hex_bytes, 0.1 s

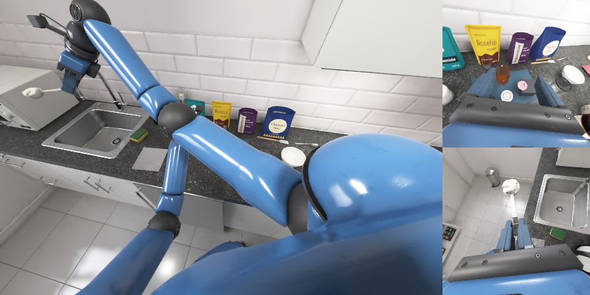R -472 230 440, -70 70 -15, -21 0 98, 13. L -24 491 546, 55 47 69, 79 -5 -60, 83. Base. Head -29 50. Camera 711, 0 77 64, 100 0 0

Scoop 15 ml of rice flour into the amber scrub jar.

77F801877800800800FFF7717FB84E8008008001DF800800800800800
